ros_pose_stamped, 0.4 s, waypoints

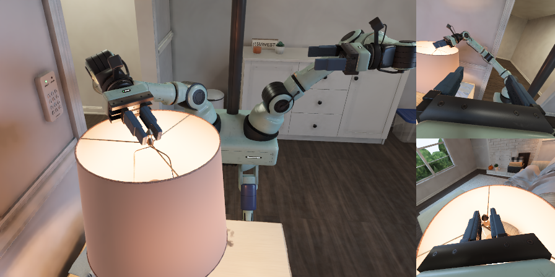R 588 -180 1206, 68 62 -39, 67 -74 0, 22. L 271 207 1287, -4 -100 -7, -100 4 6, 94. Camera 1123 -27 1511, -86 -5 -50, -7 100 1
right_pose: {position: {x: 0.5879, y: -0.1796, z: 1.2058}, orientation: {x: -0.779, y: -0.298, z: -0.515, w: 0.199}}
right_gripper: {position: 0.0224}
left_pose: {position: {x: 0.2712, y: 0.2075, z: 1.2870}, orientation: {x: 0.522, y: -0.512, z: 0.456, w: 0.507}}
left_gripper: {position: 0.0940}

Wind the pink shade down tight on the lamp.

right_pose: {position: {x: 0.5881, y: -0.1768, z: 1.2048}, orientation: {x: -0.817, y: -0.168, z: -0.540, w: 0.114}}
right_gripper: {position: 0.0104}
left_pose: {position: {x: 0.2710, y: 0.2076, z: 1.2869}, orientation: {x: 0.522, y: -0.512, z: 0.456, w: 0.507}}
